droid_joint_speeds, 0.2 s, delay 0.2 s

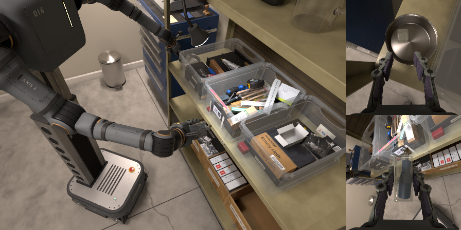R joints 26 -8 69 50 -76 157, 606 31 255, 24 82 -52, 45 -57 -69, 34. L joints -31 60 72 24 -34 -95, 300 707 94, 25 52 -81, 93 -37 5, 44. Torso joints 909. Camera 713 -482 907, -25 62 -75, 93 36 -1

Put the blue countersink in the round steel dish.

[-0.53, 0.04, 0.64, 0.06, -0.26, -0.14, 1.00, -0.30, 0.27, 0.59, 0.82, -0.57, 0.88, 0.60, 0.000]
